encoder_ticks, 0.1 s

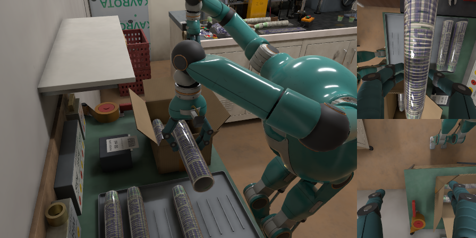R joints 134 108 -75 113 119 -114 -50, 354 -383 283, 0 -2 -100, 0 100 -2, 126, tips 0 -75 146, 12 74 147, -12 74 147. L joints 131 65 -78 78 -70 107 46, 543 215 273, 0 1 -100, 100 1 0, 46, tips 0 31 145, 12 -32 147, -12 -32 147. Torso joints 409. Base. Camera 699 753 727, -20 -81 -56, -97 24 0
3570,3271,1195,3332,3407,745,1483,126,0,-75,146,12,74,147,-12,74,147,3537,2786,1161,2937,1255,3266,2566,46,0,31,145,12,-32,147,-12,-32,147,409,0,0,2048

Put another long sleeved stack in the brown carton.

3571,3272,1195,3332,3407,745,1482,126,0,-75,146,12,74,147,-12,74,147,3548,2722,1171,2947,1269,3254,2644,31,0,23,144,12,-25,146,-12,-25,146,409,0,0,2048
